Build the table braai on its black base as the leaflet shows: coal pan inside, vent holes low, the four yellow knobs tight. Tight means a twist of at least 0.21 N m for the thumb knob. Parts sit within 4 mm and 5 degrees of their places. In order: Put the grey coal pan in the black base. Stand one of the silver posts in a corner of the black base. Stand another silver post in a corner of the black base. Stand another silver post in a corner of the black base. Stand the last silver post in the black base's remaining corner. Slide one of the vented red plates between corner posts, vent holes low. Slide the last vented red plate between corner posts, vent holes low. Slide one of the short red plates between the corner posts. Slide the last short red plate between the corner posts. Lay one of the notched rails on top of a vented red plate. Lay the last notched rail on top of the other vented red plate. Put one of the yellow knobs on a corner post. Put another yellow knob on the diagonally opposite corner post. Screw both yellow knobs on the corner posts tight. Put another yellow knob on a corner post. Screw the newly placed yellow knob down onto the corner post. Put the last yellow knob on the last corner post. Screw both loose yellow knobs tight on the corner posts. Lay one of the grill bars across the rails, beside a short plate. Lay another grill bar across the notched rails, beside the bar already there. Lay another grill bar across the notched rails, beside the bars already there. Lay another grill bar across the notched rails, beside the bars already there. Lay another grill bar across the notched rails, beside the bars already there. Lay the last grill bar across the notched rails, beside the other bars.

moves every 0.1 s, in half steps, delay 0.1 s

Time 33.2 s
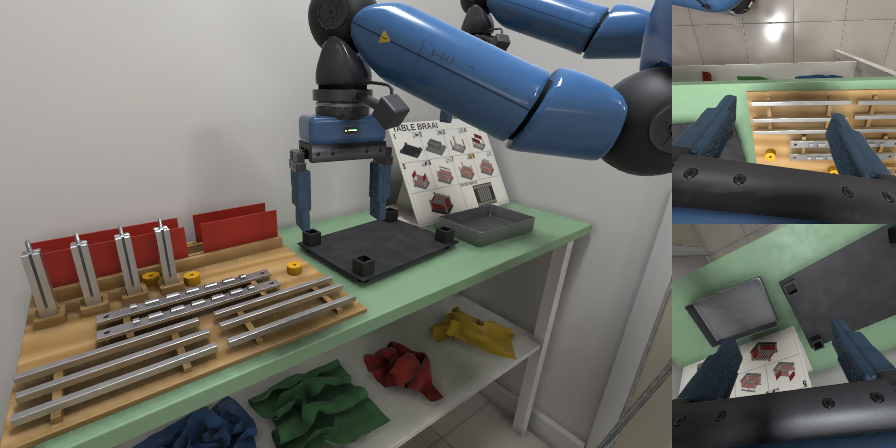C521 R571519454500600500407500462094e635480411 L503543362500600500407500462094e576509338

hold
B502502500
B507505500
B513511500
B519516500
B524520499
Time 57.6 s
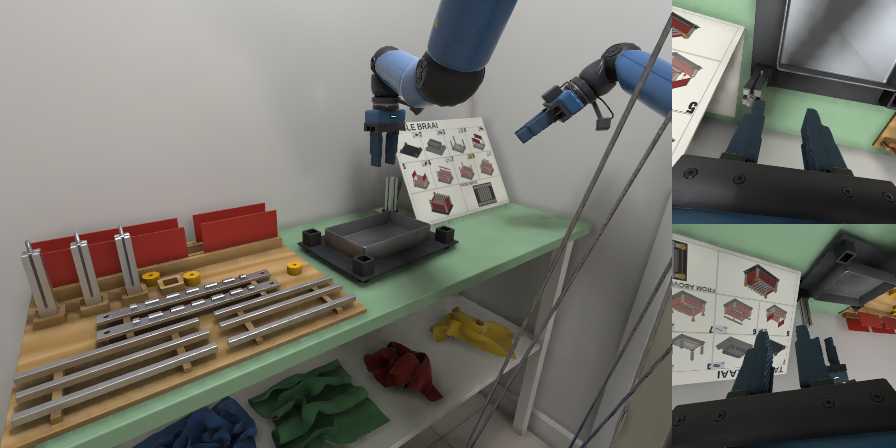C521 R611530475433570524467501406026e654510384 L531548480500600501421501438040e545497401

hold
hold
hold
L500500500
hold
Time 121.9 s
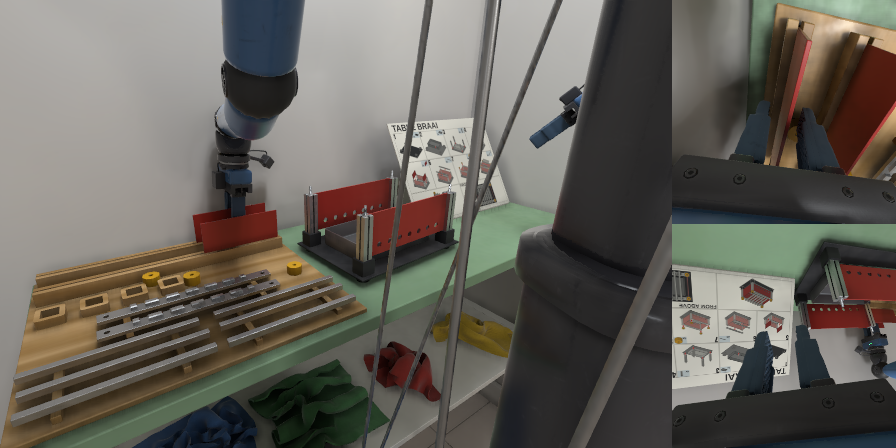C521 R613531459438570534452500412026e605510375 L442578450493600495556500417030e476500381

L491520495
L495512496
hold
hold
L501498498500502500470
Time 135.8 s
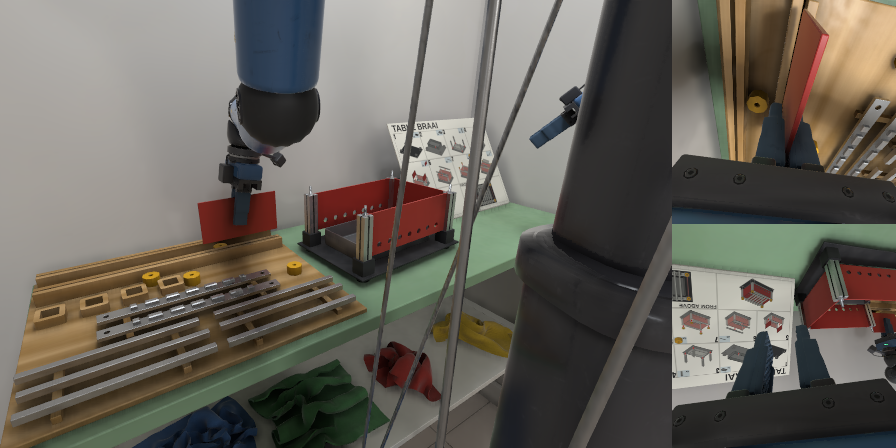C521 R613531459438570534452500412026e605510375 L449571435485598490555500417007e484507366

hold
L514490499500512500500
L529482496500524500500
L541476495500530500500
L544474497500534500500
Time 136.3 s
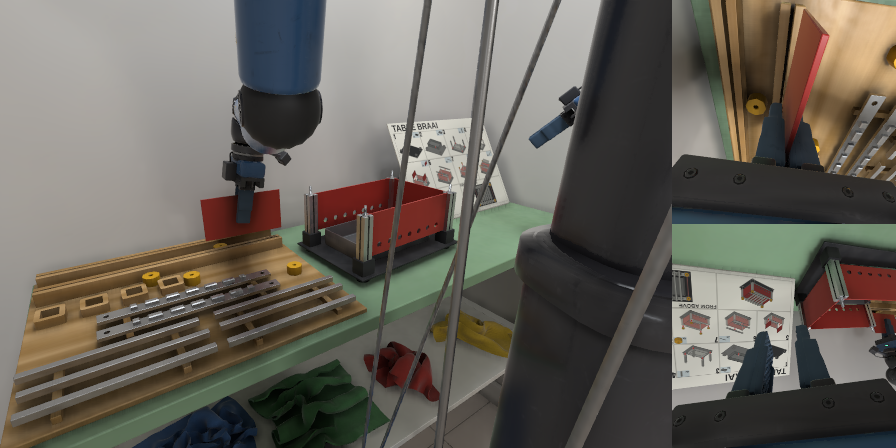C521 R612531460438571534452500412026e605510375 L451569435484598491548500412007e486507364

L545474496500538500500
L544474495500538500500
L544474495498536499500
L545474496498536499500
L545474496500538500500
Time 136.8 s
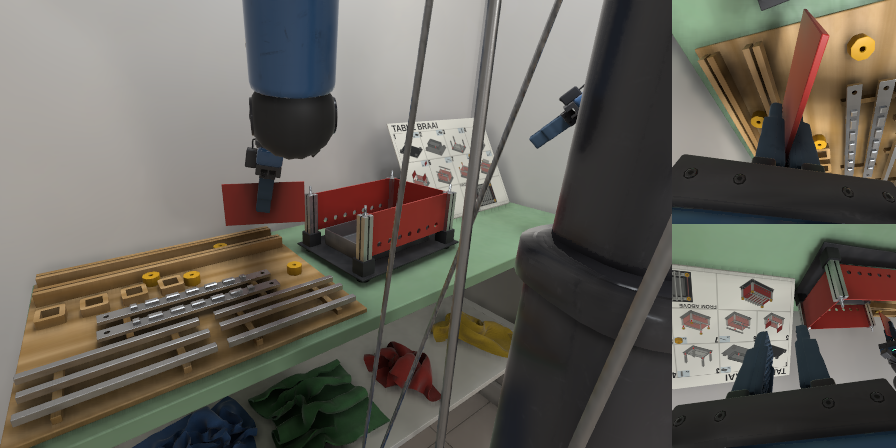C521 R613531459438570534452500412026e605510375 L464562434482598497514500401007e490509357

L545474496500536500500
L545474496501536498500
L545474496500536500500
L545474496500538500500
L545474496498538499500
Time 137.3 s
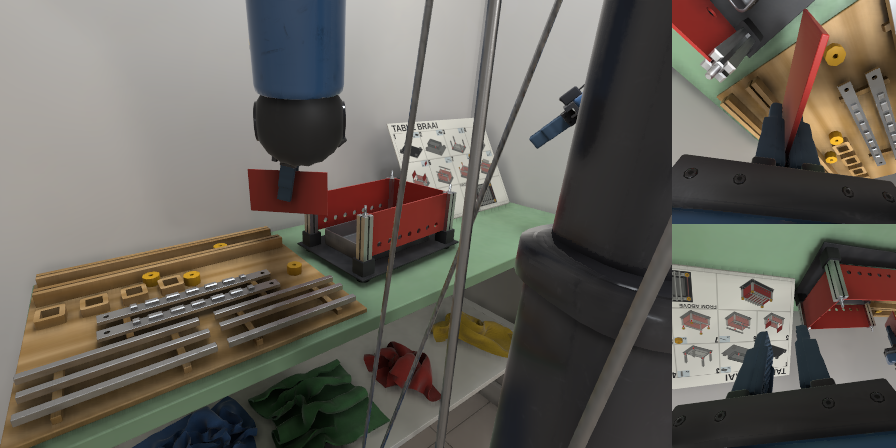C521 R613531459438570534452500412026e605510375 L476556433482598504479500402007e492510352

L545474496498536499500
L545474496500536500500
L545474496500536500500
L546472494500536500500
L546474494500538500500
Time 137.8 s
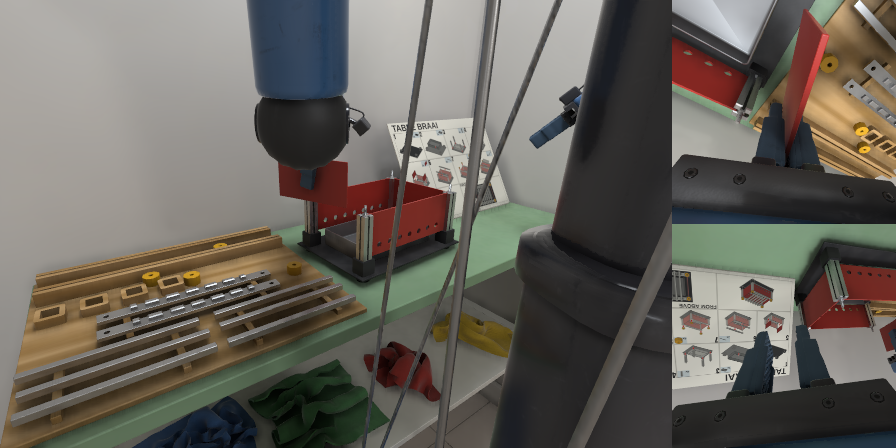C521 R613531459438570534452500412026e605510375 L489549432485598510446500416007e493510349

L545476496500536500500
L537482497498530499500
L528488497498524499500
L515492497
L504496498
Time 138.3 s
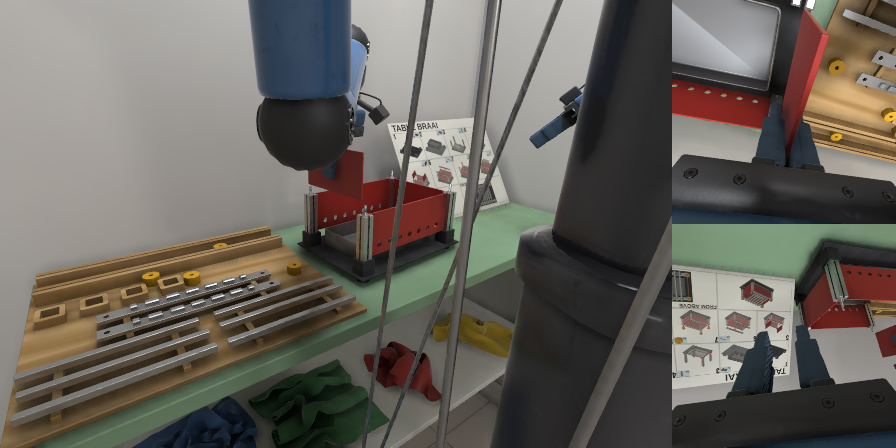C521 R613531459438570534452500412026e605510375 L500544431488598513422499437007e494510348

L500498500501500498500
hold
hold
L500506497
L500516497499500502500
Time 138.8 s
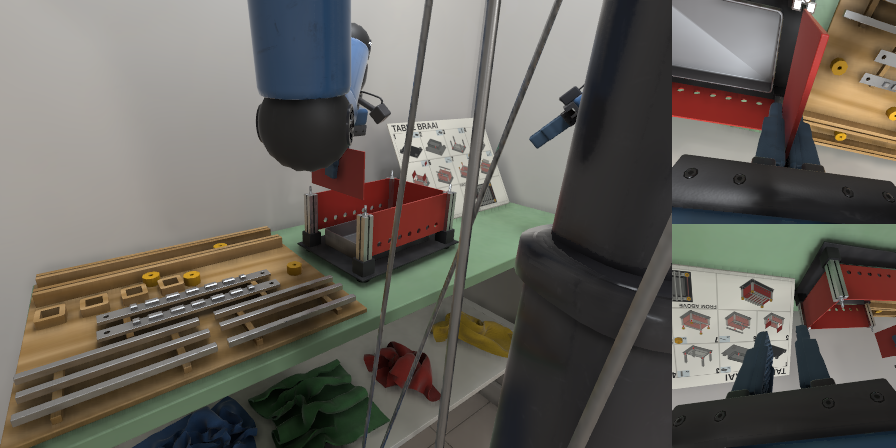C521 R613531459438570534452500412026e605510375 L500544431489598514422500438007e494510348

L500524497
L501528498
L501528498
L500526500
L500534500
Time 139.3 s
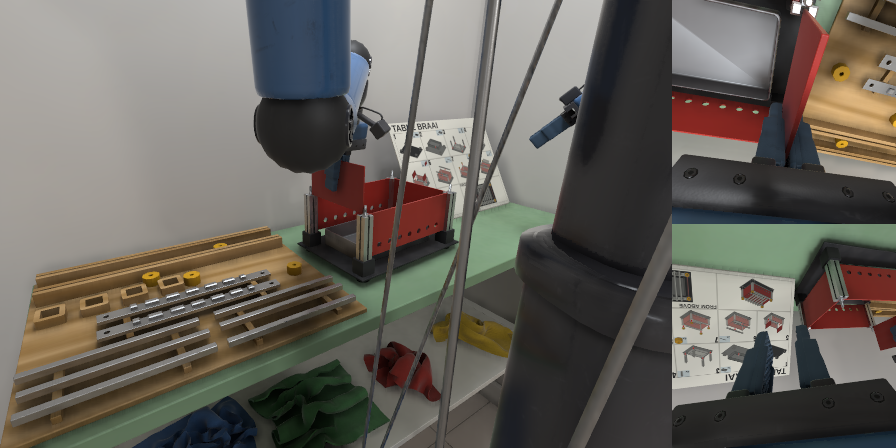C521 R613531459438570534452500412026e605510375 L500550430489598513422499438007e494511346

L501546498
L501556498
L498560499
L498554499
L501544498
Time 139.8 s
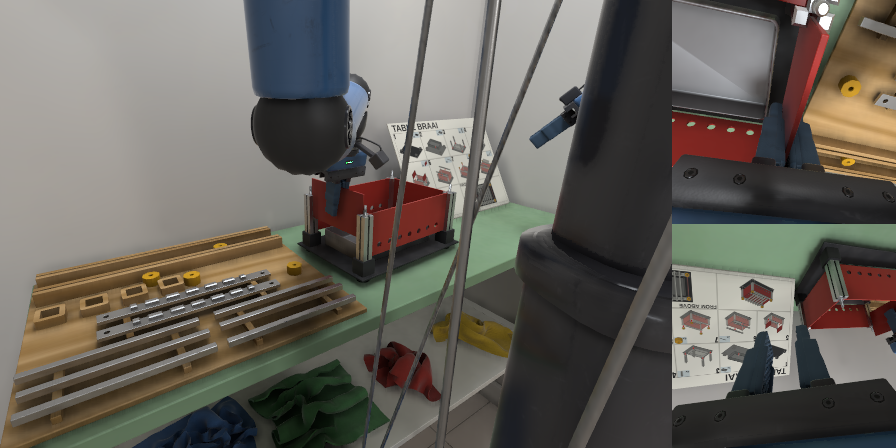C521 R613531459438570534452500412026e605510375 L500565431488598513422499438007e493511344

L501530498
L500518500
L500508500
hold
hold
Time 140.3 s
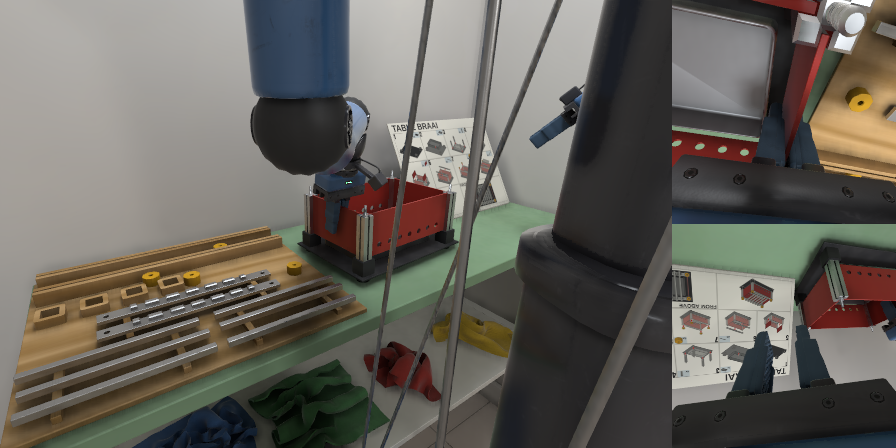C521 R613531459438570534452500412026e605510375 L500573431488598514422499438007e493511344

L500504497500500500519
hold
hold
hold
L500502500
hold
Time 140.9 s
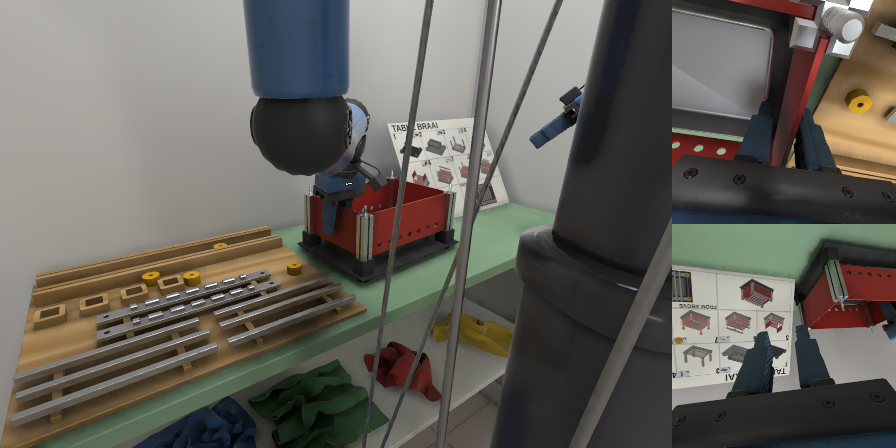C521 R613531459438570534452500412026e605510375 L500573430489598514422500438026e493511344

L500494500
L500470500
L500446500
L500434500
L498432499500498500510
